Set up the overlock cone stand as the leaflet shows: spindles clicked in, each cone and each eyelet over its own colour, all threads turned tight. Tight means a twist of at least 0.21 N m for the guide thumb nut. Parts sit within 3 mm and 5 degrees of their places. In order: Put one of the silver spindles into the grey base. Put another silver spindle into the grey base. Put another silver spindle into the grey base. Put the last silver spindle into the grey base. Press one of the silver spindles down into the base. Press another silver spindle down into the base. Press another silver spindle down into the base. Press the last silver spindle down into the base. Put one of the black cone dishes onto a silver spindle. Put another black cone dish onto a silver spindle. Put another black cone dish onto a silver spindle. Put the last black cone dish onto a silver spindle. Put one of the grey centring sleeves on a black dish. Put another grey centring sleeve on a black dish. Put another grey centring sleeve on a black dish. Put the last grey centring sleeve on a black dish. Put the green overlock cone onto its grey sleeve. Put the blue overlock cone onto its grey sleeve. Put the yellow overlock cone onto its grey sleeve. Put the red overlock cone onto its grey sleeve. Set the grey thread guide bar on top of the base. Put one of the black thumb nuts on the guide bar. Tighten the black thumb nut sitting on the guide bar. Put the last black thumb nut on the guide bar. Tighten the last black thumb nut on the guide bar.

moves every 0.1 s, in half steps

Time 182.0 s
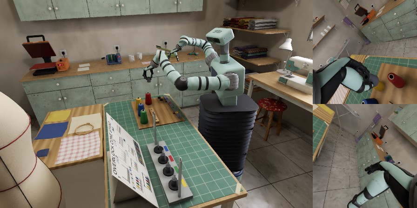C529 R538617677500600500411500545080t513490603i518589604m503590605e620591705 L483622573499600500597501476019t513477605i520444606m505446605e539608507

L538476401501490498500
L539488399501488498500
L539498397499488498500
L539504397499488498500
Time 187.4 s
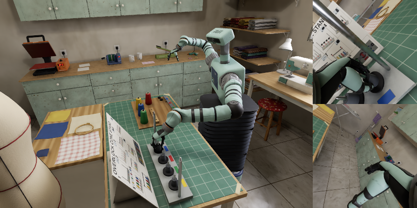C529 R538617676500600501411500545080t513490603i518589604m503590605e620591705 L497672441500600500596500529023t511479605i521443606m505444605e593619442

Lt500502500i500497500m500497500
Lt500505500i500494500m500494500
Lt501506500i500494500
Lm500496500
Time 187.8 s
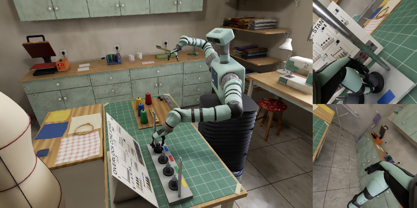C529 R538617677500600501411500545080t513490603i518589604m503590605e620591705 L497672442500600500596500529033t512483605i521437606m505438605e593619442

hold
hold
Li499500500
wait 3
L504476501
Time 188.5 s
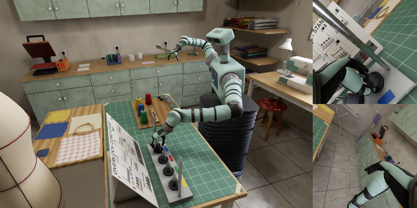C529 R538617676500600501411500545080t513490603i518589604m503590605e620591705 L497672441500600500596500529036t512485605i520436606m505437605e593619442

L508452502t500502500i500498500m500497501
L518430510t500508500i500492500m500491501
L533416522t500510500i500490500m500489500
L556424536
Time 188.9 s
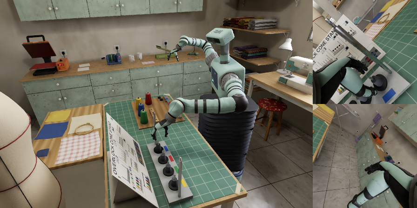C529 R538617676500600501411500545080t513490603i518589604m503590605e620591705 L501659444500600499596501529049t512491605i520430606m505430606e597609441

L574442547
L583464556
L585482565e547378539
L570490573502500499500e531418535
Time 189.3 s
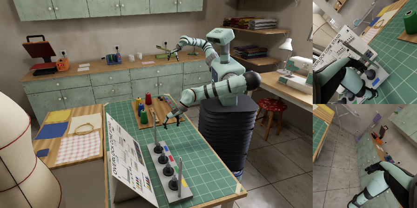C529 R538617677500600501411500545080t513490603i518589604m503590605e620591705 L519650458499600499596501529057t512495605i520426606m505426605e609583447

L547492581e512466516
L511496589
L481496590
L456494583e410694458
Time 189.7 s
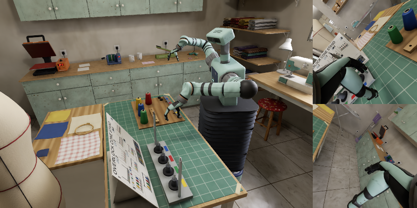C529 R538617677500600500411500545080t513490603i518589604m503590605e620591705 L519649478500600500596500529057t512496605i520426606m505426605e605592443

L439492578e385664501
L428492581e374610537
L422492577
L421492574
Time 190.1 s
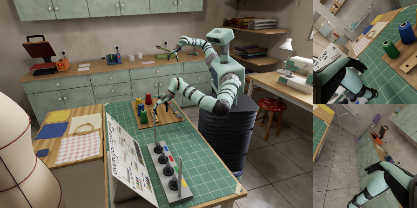C529 R537617676500600501411500545080t513490603i518589604m503590605e620591705 L504648492500600500596500529057t512496605i520426606m505426605e580619448

L422494571
L422498566
L420500564
L423506562
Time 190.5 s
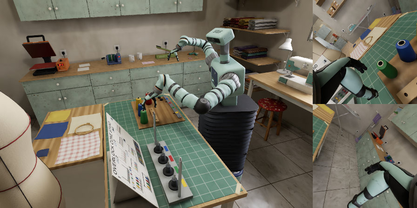C529 R538617677500600501411500545080t513490603i518589604m503590605e620591705 L485648507501600500596499529057t512496605i520426606m505426605e559625464

L429514556
L449520539
L470522522
L488514507
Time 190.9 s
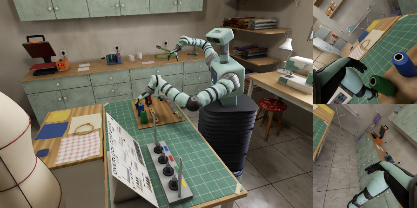C529 R538617677500600500411500545080t513490603i518589604m503590605e620591705 L473652518500600500596500529057t512496605i520426606m505426605e550627476

hold
hold
hold
hold
hold
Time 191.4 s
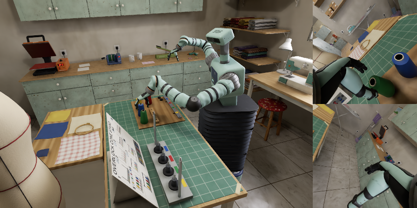C529 R538617677500600500411500545080t513490603i518589604m503590605e620591705 L472653517500600500596500529057t512496605i520426606m505426605e550628477

hold
hold
L503498497
hold
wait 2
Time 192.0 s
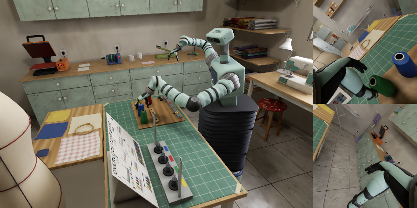C529 R538617677500600500411500545080t513490603i518589604m503590605e620591705 L472653517500600500596500529057t512496605i520426606m505426605e551628476

L503514497
L504532495
L503542497
L503546497
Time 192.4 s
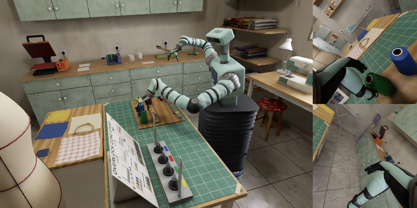C529 R538617677500600500411500545080t513490603i518589604m503590605e620591705 L473658516500600500596500529057t512496605i520426606m505426605e552631476

L502536499
L502522499
L502508499
hold
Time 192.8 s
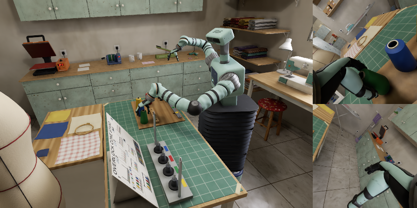C529 R538617677500600500411500545080t513490603i518589604m503590605e620591705 L473665516500600500596500529057t512496605i520426606m505426605e553634476

hold
Lt501498500i500501500m500503500
Lt501496500i500503500m500505500
Lm500505500
Lt500496500i500503500m500505500
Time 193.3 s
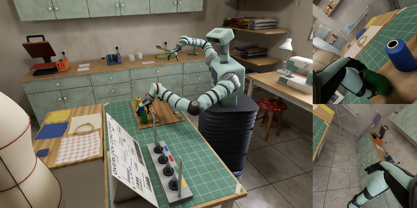C529 R538617677500600500411500545080t513490603i518589604m503590605e620591705 L473665516500600500596500529051t513493605i520428606m505430605e553634476

Lt500496500i500504500m500505500
Lm500505500
Lt500496500i500504500m500505500
Lt500496500i500505500m500505500
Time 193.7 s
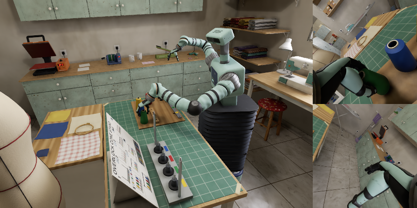C529 R538617677500600500411500545080t513490603i518589604m503590605e620591705 L473665516500600500596500529042t513489605i520433606m505435605e553634476

Lt500501500i500505500m500501500
Li500505500m500499500
Lt500498500i500501500m500502500
Lt500491499i500502499m500504499
Lt501485498i500505499m500507498
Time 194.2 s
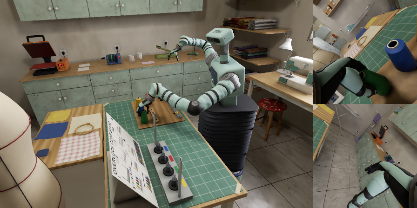C529 R538617677500600500411500545080t513490603i518589604m503590605e620591705 L473665516500600500596500529041t513490605i520436606m505436606e553634476

Lt501485498i500506499m500507498
Lt501485498i499507499m500508498
hold
Li499507499
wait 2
